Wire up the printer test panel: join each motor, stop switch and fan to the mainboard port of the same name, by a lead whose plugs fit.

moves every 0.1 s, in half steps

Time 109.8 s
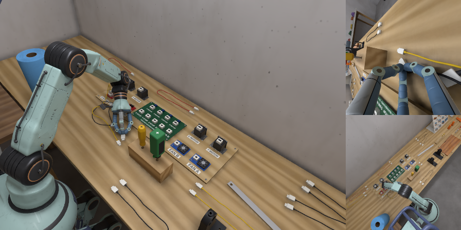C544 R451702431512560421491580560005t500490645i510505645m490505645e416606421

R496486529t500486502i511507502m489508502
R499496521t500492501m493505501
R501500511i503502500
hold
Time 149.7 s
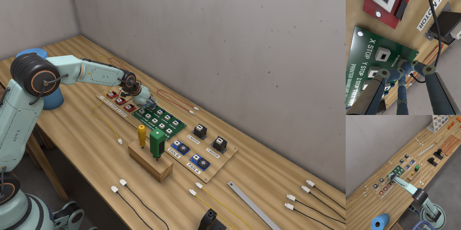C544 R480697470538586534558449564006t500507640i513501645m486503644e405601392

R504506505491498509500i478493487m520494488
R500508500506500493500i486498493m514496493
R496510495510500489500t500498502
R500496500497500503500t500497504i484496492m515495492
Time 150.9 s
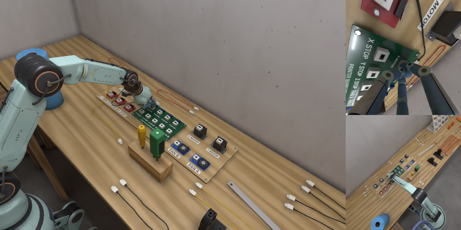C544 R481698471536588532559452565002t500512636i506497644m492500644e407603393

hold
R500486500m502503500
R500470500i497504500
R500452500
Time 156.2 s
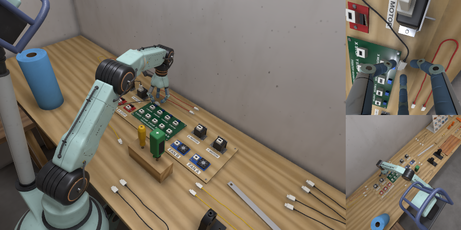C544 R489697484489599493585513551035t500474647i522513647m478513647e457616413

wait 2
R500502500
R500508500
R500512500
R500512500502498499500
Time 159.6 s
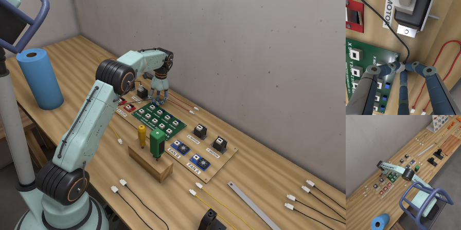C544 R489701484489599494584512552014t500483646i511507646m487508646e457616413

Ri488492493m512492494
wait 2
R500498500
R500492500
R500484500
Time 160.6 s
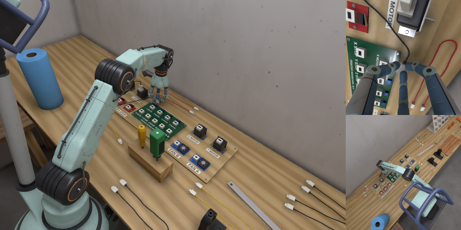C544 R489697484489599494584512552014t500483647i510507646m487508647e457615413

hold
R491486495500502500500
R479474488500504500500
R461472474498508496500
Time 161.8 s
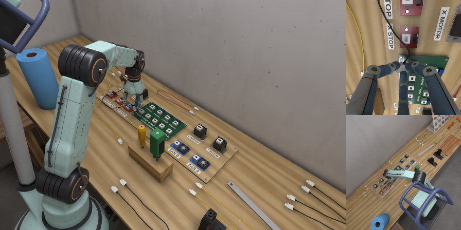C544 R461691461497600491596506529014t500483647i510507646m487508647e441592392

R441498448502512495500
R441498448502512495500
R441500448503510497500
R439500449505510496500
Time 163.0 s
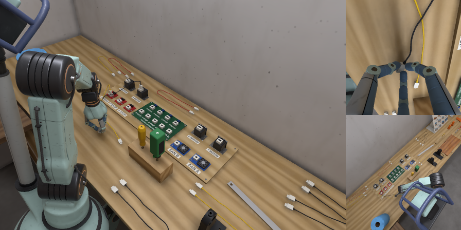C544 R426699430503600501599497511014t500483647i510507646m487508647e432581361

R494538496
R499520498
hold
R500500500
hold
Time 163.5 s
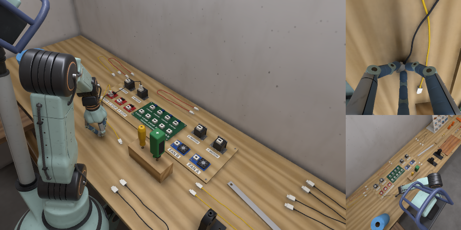C544 R426702429503600500599497511014t500483647i510507646m487508647e432581365

hold
R501502502
R501506502
R500508500
R500500500
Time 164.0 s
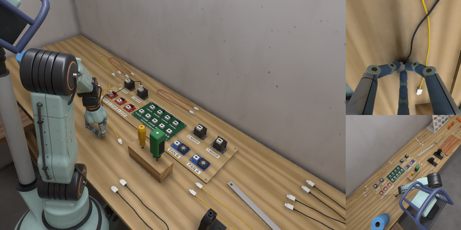C544 R426703430503600500599497511014t500483647i510507646m487508646e432581366

hold
hold
hold
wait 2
Rt500510495m512493493
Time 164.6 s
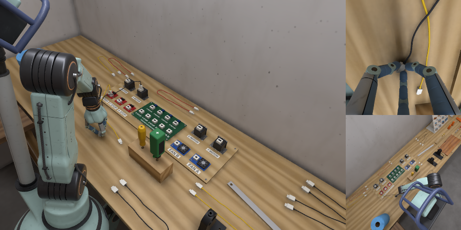C544 R426703430503600500599497511014t500483647i510507646m487508647e432581365

Rt500507497i492494495m509495495
Rt500500499i501500499m501499498
Rt500494500i509504500m494503500
R500500500t500493500i511505500m492504500
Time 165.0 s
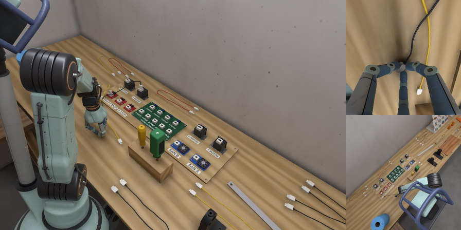C544 R426703430503600500599497511020t500480646i514509646m485509646e432581365

Rt500493500i510505501m491504501
Rt500497500m496502500
Ri502501500m499501500
hold
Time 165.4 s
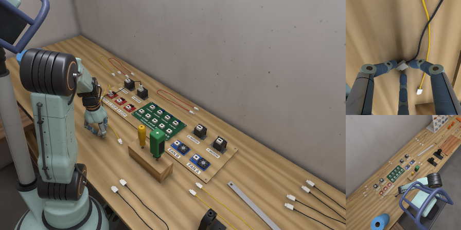C544 R426703430503600500599497511033t500475646i521512646m479512646e432581365

hold
hold
hold
hold
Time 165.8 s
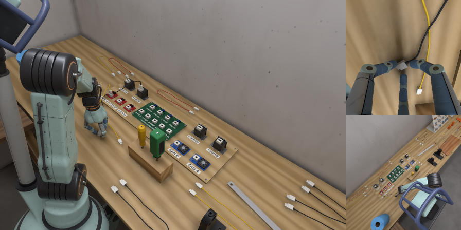C544 R426703430503600500599497511032t500475646i521512646m479512646e432581365

R500494500
R500488500
R500484500
R499484498
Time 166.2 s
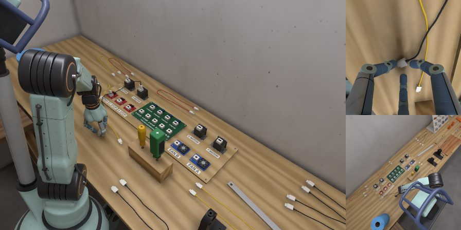C544 R426700430503600501599497511032t500475646i521512646m479512646e432581364

R499490498
R500496500
hold
hold
R500486500498496501500t500502500i499499500m501499500
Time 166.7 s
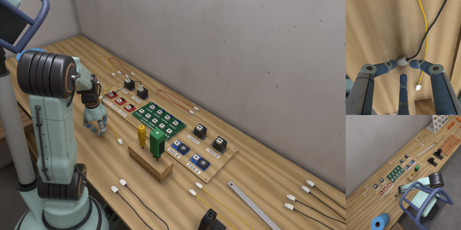C544 R426699430503600500599497511032t500475646i521512646m479512646e432581363

R501474502494490501500t500505498i494497498m506496497
R502474504487480501500t500501500i499499500m501499500
R501482506482472504500t500507497i492495496m509495496
R502486510478470506500t500499501i501500501m499501501
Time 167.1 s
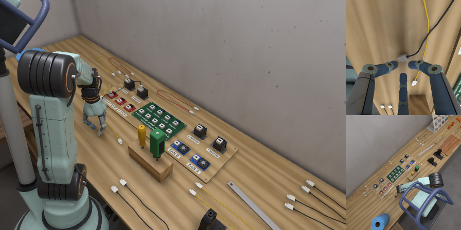C544 R426694430502600492597500525025t500479645i518510645m483510645e432581364

R503486512477468508500t500498501i502501501m497502501
R504488514478470510500i504503503
R502490514479470512500
R503494516477470513500
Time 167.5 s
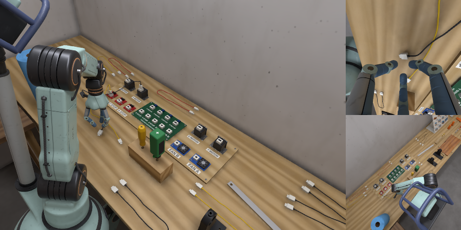C544 R426691432498597476588513545029t500477646i519511646m480511646e432583374

R503496516478472515500m500500501
R505496515479474516500
R505496515480474518500
R504500518481474520500
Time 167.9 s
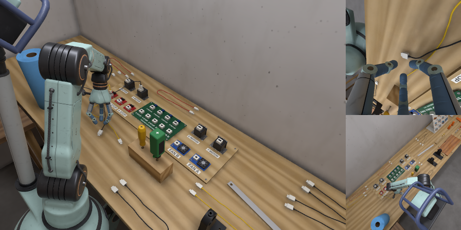C544 R427690435493591460574532559030t500477646i520512647m480512647e433588386

R504504518481476522500
R505506515480476524500
R503508512480478524500
R502512508480480524500
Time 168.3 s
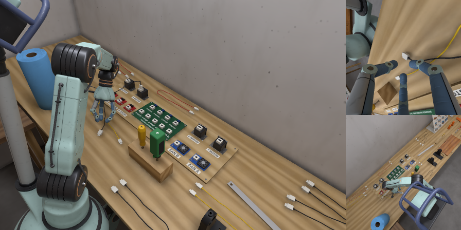C544 R428691438486583445556552564030t500477646i520512647m480511647e434594398

R503514505480480524500
R502516504480480527500
R499516503480482529500
R501516502482484528500
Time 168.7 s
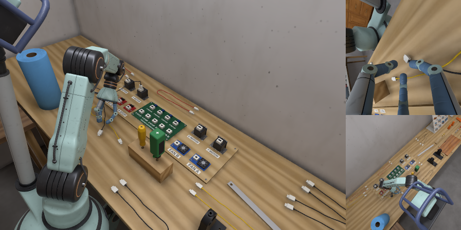C544 R428694439479570431534571562030t500477646i520512647m480511647e436603409

R500516500484486527500
R498526496489490518500
R498534492495496509500
R499526494
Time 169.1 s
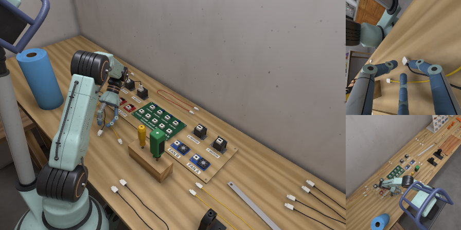C544 R427699438475560424519580557030t500477646i520512647m480511647e437609415

R498512496500500500500
hold
R500500500
hold
hold
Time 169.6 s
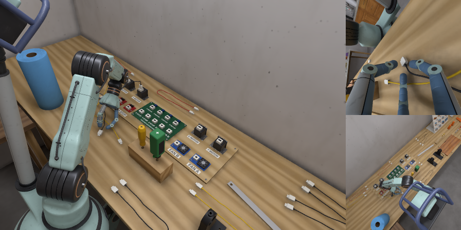C544 R427700438475560424519580557030t500477646i520512647m480511647e437610416

hold
R499500498
R497502495
R496504491
R497504488
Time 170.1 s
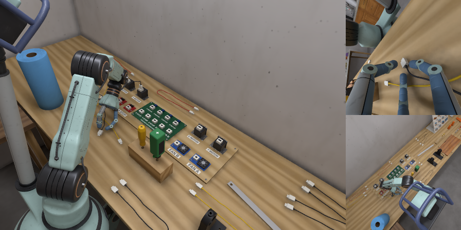C544 R427701436475560424519580557030t500477646i520512647m480511647e437609416

R498504490
R496506491
R495506489
R497504488
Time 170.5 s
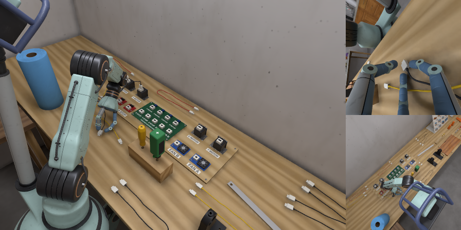C544 R426702434475560424519580557030t500477646i520512647m480511647e437608415

R498504490
R496504491
R497504493
R497504495
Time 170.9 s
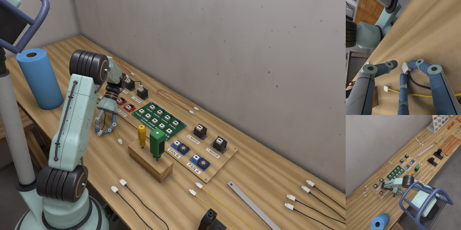C544 R425703432475560424519580557029t500477646i519511647m480511647e437608414

R499506498
R500500500
Ri501501500
Ri501501500
hold
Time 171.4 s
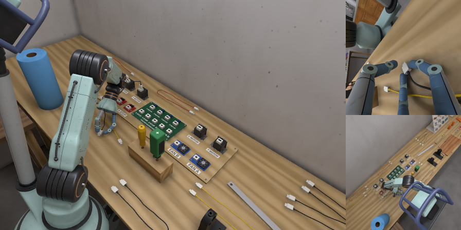C544 R425703432475560424519580557029t500477646i520511646m481511647e437608414

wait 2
Rt500501500i499500500m501499500
R500502500t500504500i496498500m505497500
R500504500
R500504500t500504500i496498500m505497500
R500504500t500504500i496498500m505497499
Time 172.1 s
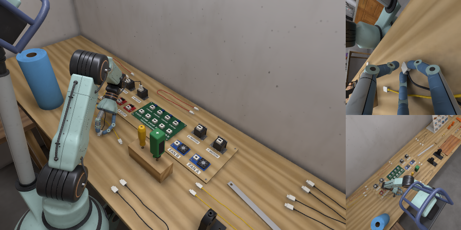C544 R425703432475560424519580557020t500481646i517508647m484508647e437608414

R500506500t500504500i500501500m501500499
Rt500504500
R499506498t500504500m500502500
R499506498t500504500
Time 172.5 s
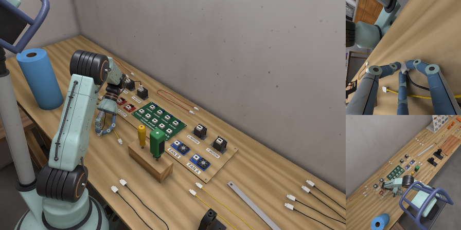C544 R425704432475560424519580557016t500486646i517506646m485506646e437608414

R500508500t500504500
R499508498t500504500
R499508498t500504500
R499510498t500504500
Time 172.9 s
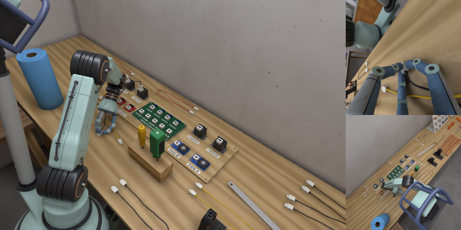C544 R425704432475560424519580557012t500490647i517504645m485504646e437608415

Rt500502499i497504500m504503499
Rt500508495i489500496m512499495
Rt500514491i481496491m519495490
Rt500516490i479494489m521493488
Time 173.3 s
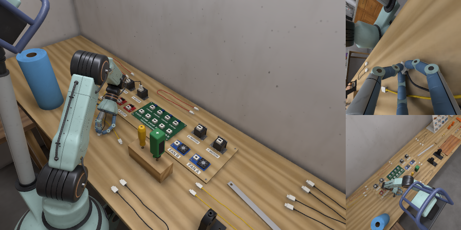C544 R425705432475560424519580557009t500492645i515503644m486503645e437609415

Ri480495490m521494489
Rt500514492
hold
hold
R499500498
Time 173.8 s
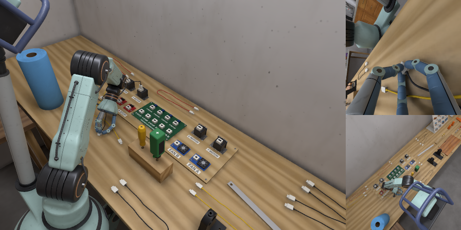C544 R425705432475560424519580557008t500493645i515503644m487503645e437609415

R499494498
R499486498
R500480500t500511494i480493489m521492488
R500486500
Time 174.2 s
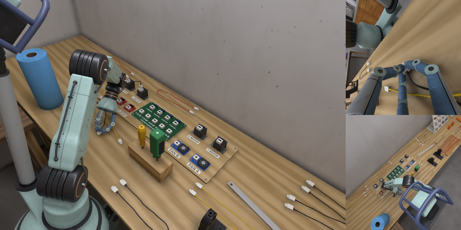C544 R425702432475560424519580557007t500495644i515505645m487504645e437607414

hold
hold
R502480499504500498500t500510494i479493488m522492487
R503460501511500495500
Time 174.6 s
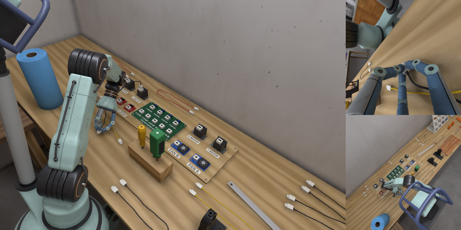C544 R426699432476562425520578559007t500495644i515505645m487504645e437606412

R508448503523500492500
R512446508530502488500
R518448509533504487500
R520448510535506486500
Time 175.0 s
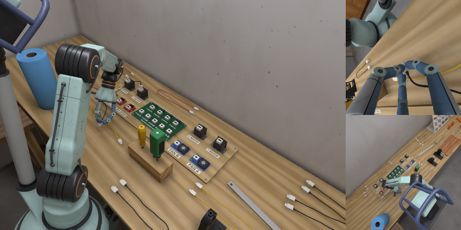C544 R429688434481579442527561574007t500495644i515505645m487504645e435595398

R523448511535506486500
R524450513535508486500t500509495i478493488
R528454518535508486500
R533456520533510485500
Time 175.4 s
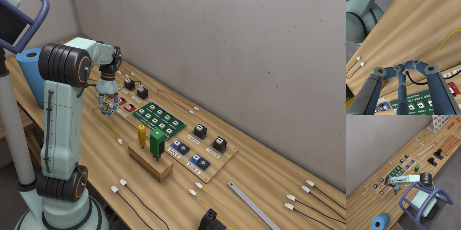C544 R435678438487593466537536586007t500495644i515505645m487504645e434586381

R540460525533512485500
R547468531533514485500
R559480537530516484500i478493487m523493486
R566488542527516483500
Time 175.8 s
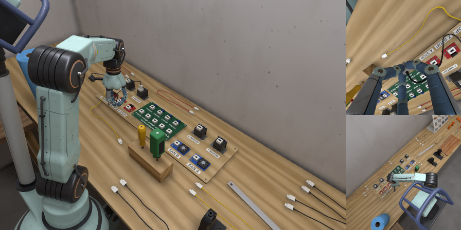C544 R446672446496599489549512586007t500495644i515505645m487505645e434583372

R574494550528518480500
R580498553530518479500
R583502554529518482500
R586508557528518480500t500508496
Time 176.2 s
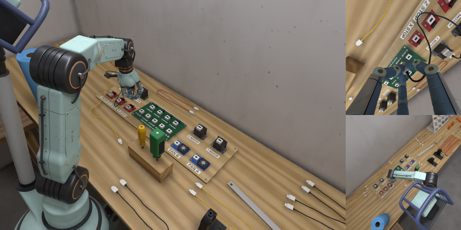C544 R464672458509599510561487578007t500495644i515505645m487505645e435583372

R585520560525516482500
R582534557521512484500
R568558546516510486500
R549578535509506491500t500513492i480492489m521491488
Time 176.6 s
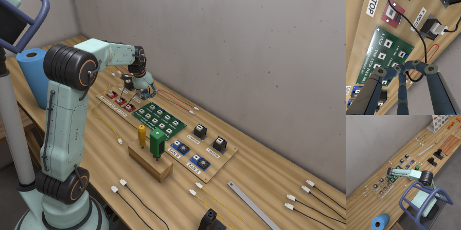C544 R480681470520595522565470570007t500495645i515505645m487505645e438586380

R526576519505504496500
R510558507
R500532500
R497514499
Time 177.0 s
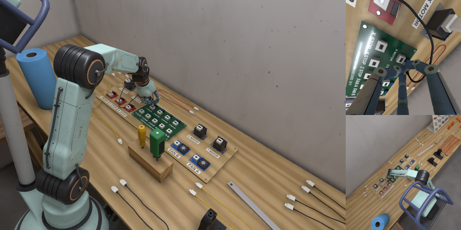C544 R482692471522595523565469569007t500496644i515505645m487505646e441590386

R498504501
hold
hold
hold
R500504500498500501500
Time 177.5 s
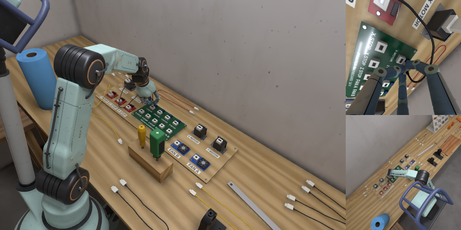C544 R482692471522595523565469569007t500496644i515505645m487505646e441590386

R500508500496500502500
R500512500496500502500
R500512500496500502500
R500508500496500502500
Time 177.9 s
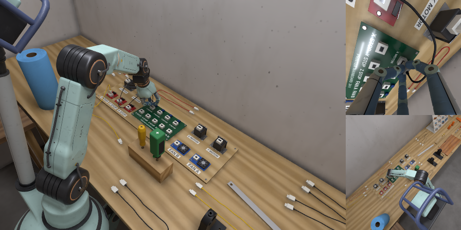C544 R482694471521596520566471570007t500496644i515505645m487505646e442591388

R500506500
hold
R499504498
R500506500
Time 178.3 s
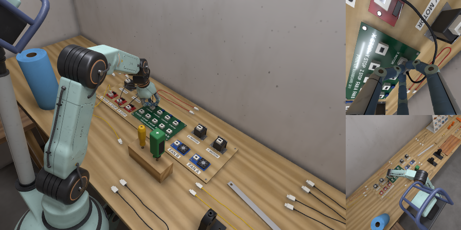C544 R482695471520596520566472570007t500496644i515505645m487505646e442591388

R500506500
hold
hold
R500506500i479491488m522490487
R500508500
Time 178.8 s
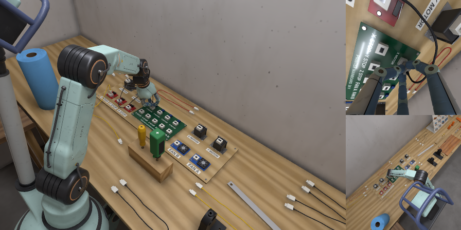C544 R482695471520596520566472570006t500496644i515505645m487505646e442591389

R500510500
R500512500
R500512500
R500514500
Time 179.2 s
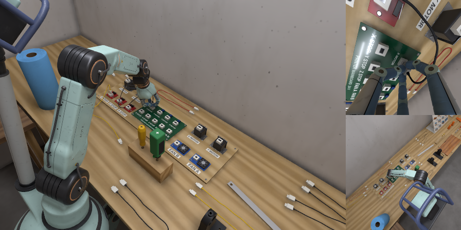C544 R482696471521596520566471570006t500498643i515505645m487505646e442591389

hold
Rt500509494i478491487m523490486
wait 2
R500510500503500497500
R499512498510500489500
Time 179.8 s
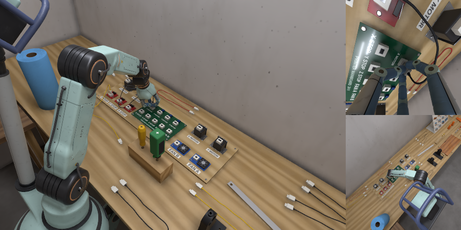C544 R482696471522595521565470570005t500498643i515505645m487505646e442591388

R499512498506500495500
R503508503492500510500t500508496
R504508505
R500512500504500494500
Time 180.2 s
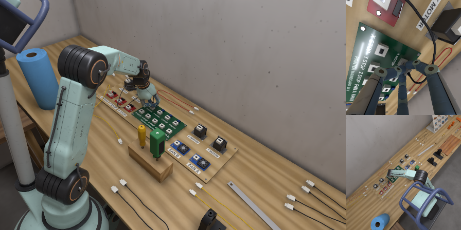C544 R482696471520596520566472570005t500498643i515505645m487505646e443591389

R497512497
R501510502493500508500
hold
R500512500506500493500
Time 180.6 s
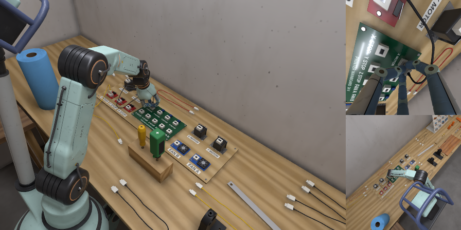C544 R482697471520596520566472570005t500499643i515505645m487505646e443591389

R497512497512500488500i477492487m524491485
R500508500502498499500
R504506505494500505500
R502506504495500504500
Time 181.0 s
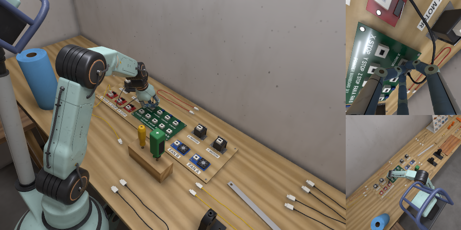C544 R482697471523595523565468569005t500498643i515505645m487505645e442591388

hold
hold
R501508502498500501500
R504508505493500508500
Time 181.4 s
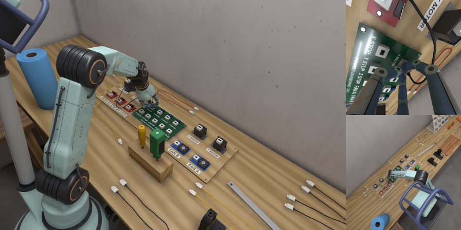C544 R482697471522595521565469570005t500498643i515505645m487505645e442591388

R504510505488500512500
R503512503500500500500
R500514500512500488500t500510493i479491488m522490486
R501510502501500497500
